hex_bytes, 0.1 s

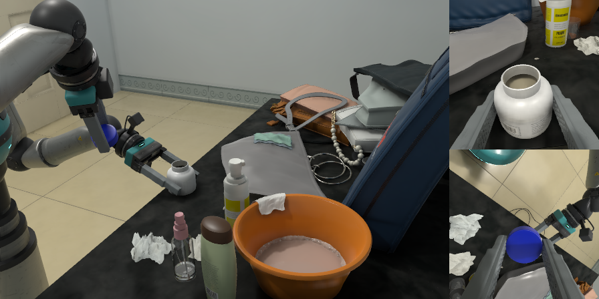R -221 309 706, 0 88 47, -12 -47 88, 43. L -109 499 862, 80 38 -46, -50 0 -87, 61. Camera 522, -2 44 90, 100 4 0

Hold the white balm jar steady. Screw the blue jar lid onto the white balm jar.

7A87BE82374D7AE7B39678008008008008008005B6
